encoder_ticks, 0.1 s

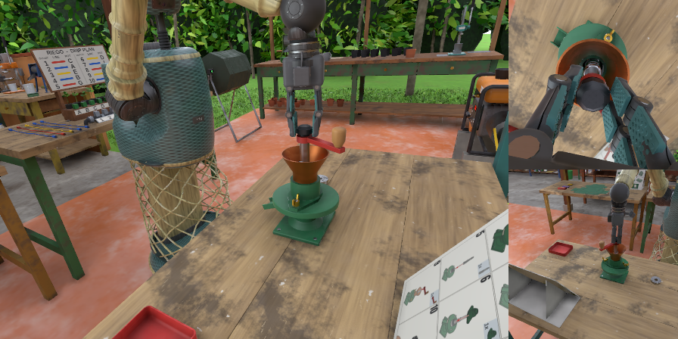R joints 143 6 12 79 -14 -65 74, 860 -194 265, 1 0 -100, 89 46 1, 36. Torso joints 503. Base. Camera 1207 -730 453, -63 66 -41, 74 66 -8
3672,2122,2181,2944,1894,1305,2889,36,503,0,0,2048

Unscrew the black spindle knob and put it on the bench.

3672,2122,2181,2943,1894,1304,2889,48,503,0,0,2048
